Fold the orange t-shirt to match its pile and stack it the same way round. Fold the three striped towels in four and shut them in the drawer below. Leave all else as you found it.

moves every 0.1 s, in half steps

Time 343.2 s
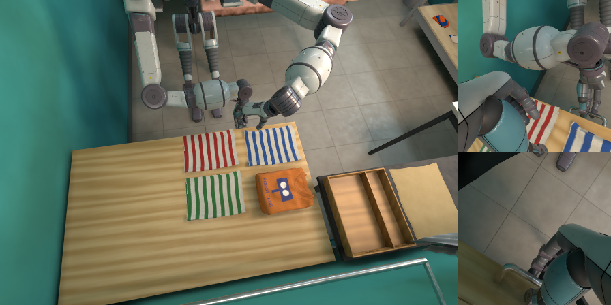C572 R527779381513553416492585552016t521539653i530575655m506577655e419717394 L534712356503598482590490457044t521474653i530410655m506410655e614656444

Rt500504500i500493500m500494500
Rt500504500i500493500m500494500
Rt500504500i500493499m500494499
Rt500505500i500497499m500494500
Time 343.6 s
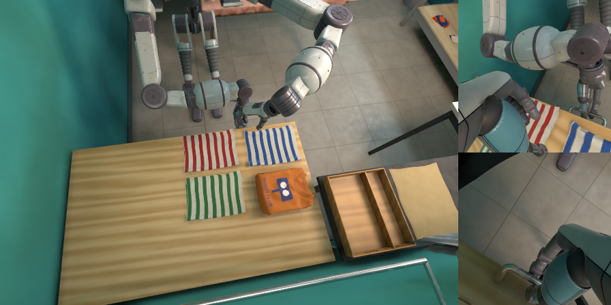C572 R527780382513553416492585552004t521544653i530569655m506569655e419717394 L534712356503598482590490457044t521474653i530410655m506410655e614656444

Rt500505500m500495500
Rt500501500i500497499m500499500
Rt501508497i500491497m500498498
Rt502516494i499485495m500495497
Rt503522491i499482493m501493496
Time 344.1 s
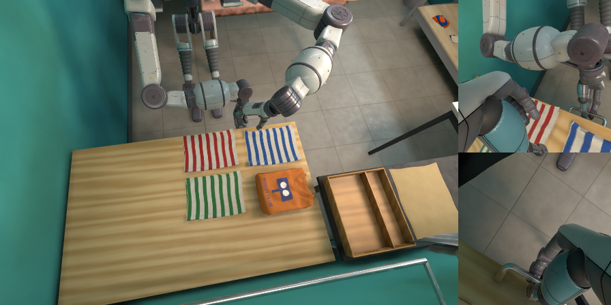C572 R527780381513553416492585552000t522548653i529567655m506567654e419717394 L534712356503598482590490457044t521474653i530410655m506410655e614656444

hold
R499498504i500482493m501493497
Rm500495498
Rt502517494
Ri497482492
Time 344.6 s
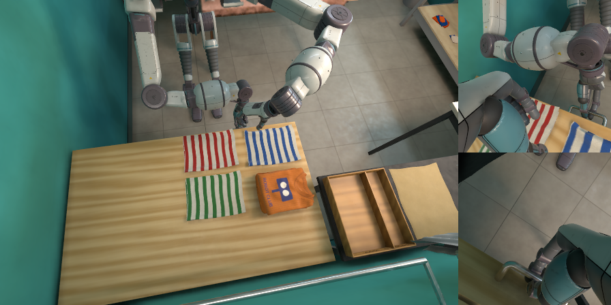C572 R527780381513553416492585552000t522551651i532566655m506563653e419717394 L534712356503598482590490457044t521474653i530410655m506410655e614656444

hold
hold
hold
R500496515502498501500
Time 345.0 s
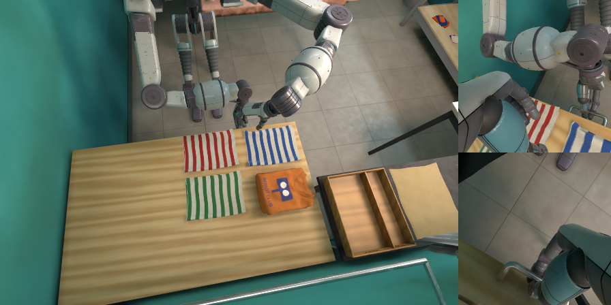C572 R527780381513553416492585552000t521551651i528566655m506563653e418717394 L534712356503598482590490457044t521474653i530410655m506410655e614656444

R499496523
R498496535
R496496541502500501500
R495494544
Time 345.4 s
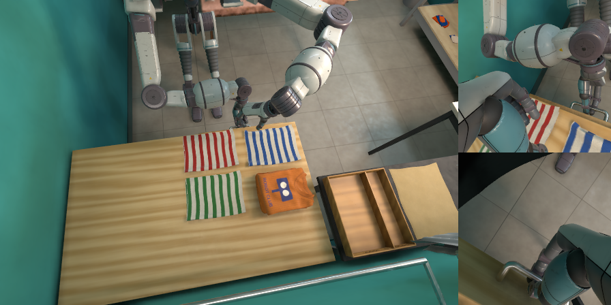C572 R526780386514554417492584553000t521551651i527566654m506563653e418719395 L534712356503598482590490457044t521474653i530410655m506410655e614656444

R495494542502500501500
R495494542502500501500
R495494542504500501500
R495494544506500502500
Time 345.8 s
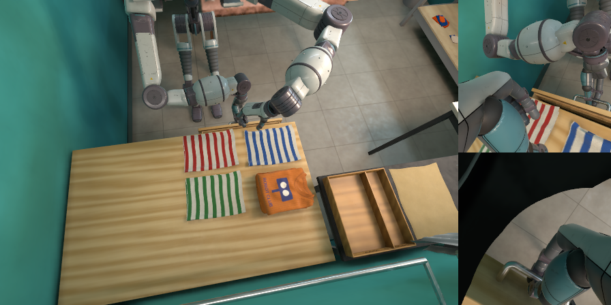C572 R525780393513555418491584554000t521552651i527566655m506563653e418721396 L534713356503598482590490457044t521474653i530410655m506410655e614656444

R495494542506500500500
R495494542506500500500
R495494542506500502500i501481492m500498499
R495494544506500502500
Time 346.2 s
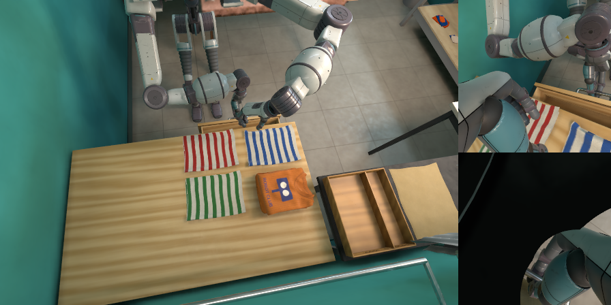C572 R523780401513558420491581558000t521552651i527566654m506563653e418723398 L534712356503598482590490457044t521474653i530410655m506410655e614656444

R497494545506500502500
R497494545506500500500
R497494543506500500500
R495494542506500502500
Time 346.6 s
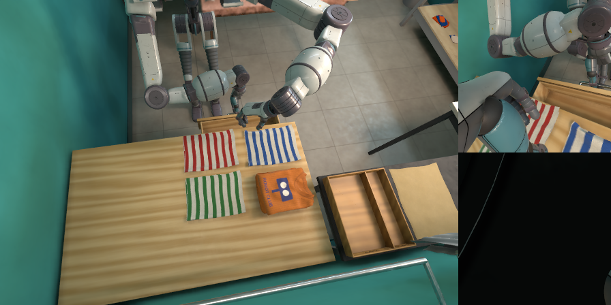C572 R522780408513561422491579561000t520552651i526566654m506563653e418725400 L534712356503598482590490457044t521474653i530410655m506410655e614656444

R497492543508500502500
R497492545508500502500
R497492543508500500500
R497494543508500500500
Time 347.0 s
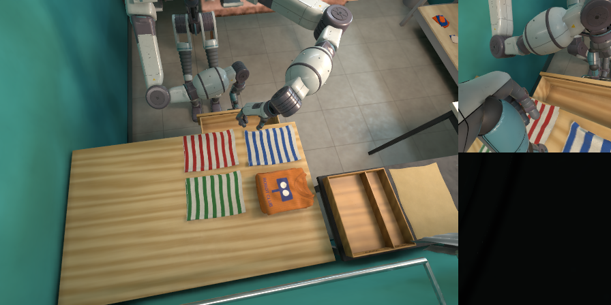C572 R521780416512565425490576564000t520552651i526566655m506563653e419727401 L534713356503598482590490457044t521474653i530410655m506410655e614656444

R497492543508500500500
R497492545508500502500
R497492545508500502500t502516494m500496498
R497492543508500500500
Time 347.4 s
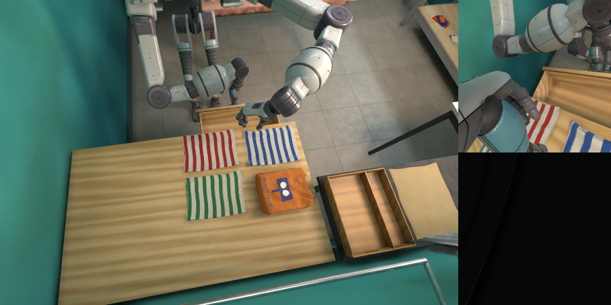C572 R520780423511569428489573568000t520552651i526566655m506563653e420730404 L534713356503598482590490457044t521474653i530410655m506410655e614656444

R496492541508498500500
R497492537
R499492529504500501500
R500492519
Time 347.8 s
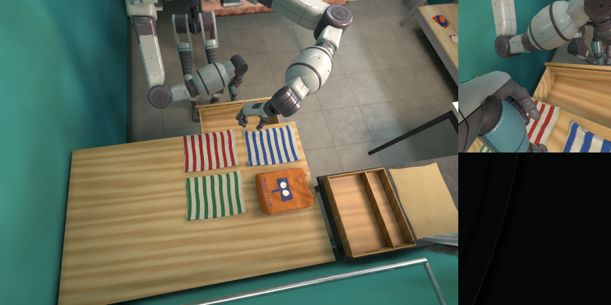C572 R519780429511571431489570570000t520552651i526566655m506562653e420732405 L534712356503598482590490457044t521474653i530410655m506410655e614656444

hold
hold
hold
R502492515504500501500
R498492527506500500500
